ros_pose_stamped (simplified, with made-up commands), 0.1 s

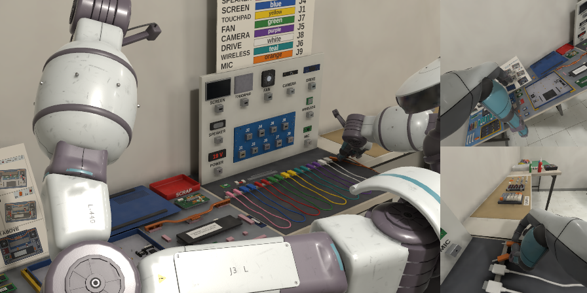R 922 -686 13, 57 -1 -82, -9 -99 -5, 0, tips 22 46 133, 29 71 137, 8 56 78. L 610 461 482, 0 0 -100, -100 0 0, 119, tips 21 14 152, 30 -130 154, 6 -130 154. Base. Camera -397 959 887, 72 -58 -38, -63 -78 1
right_pose: {position: {x: 0.9221, y: -0.6858, z: 0.0135}, orientation: {x: -0.952, y: 0.050, z: -0.301, w: 0.009}}
right_gripper: {position: 0.0000}
right_thumb: {thumb_x: 0.0224, thumb_y: 0.0457, thumb_z: 0.1329}
right_index: {index_x: 0.0285, index_y: 0.0705, index_z: 0.1367}
right_middle: {middle_x: 0.0085, middle_y: 0.0560, middle_z: 0.0783}
left_pose: {position: {x: 0.6095, y: 0.4608, z: 0.4818}, orientation: {x: 0.707, y: -0.707, z: 0.000, w: 0.000}}
left_gripper: {position: 0.1190}
left_thumb: {thumb_x: 0.0215, thumb_y: 0.0137, thumb_z: 0.1519}
left_index: {index_x: 0.0299, index_y: -0.1297, index_z: 0.1536}
left_middle: {middle_x: 0.0058, middle_y: -0.1302, middle_z: 0.1545}
base: {forward: 0.0000, left: 0.0000, turn_left: 0.000}

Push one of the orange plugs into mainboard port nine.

right_pose: {position: {x: 0.8959, y: -0.6880, z: 0.0109}, orientation: {x: -0.951, y: 0.079, z: -0.299, w: -0.001}}
right_thumb: {thumb_x: 0.0255, thumb_y: 0.0567, thumb_z: 0.1274}
right_index: {index_x: 0.0298, index_y: 0.0571, index_z: 0.1287}
right_middle: {middle_x: 0.0085, middle_y: 0.0560, middle_z: 0.0773}
left_pose: {position: {x: 0.6089, y: 0.4607, z: 0.4822}, orientation: {x: 0.707, y: -0.707, z: 0.000, w: 0.000}}
base: {forward: 0.0000, left: -0.0002, turn_left: 0.000}
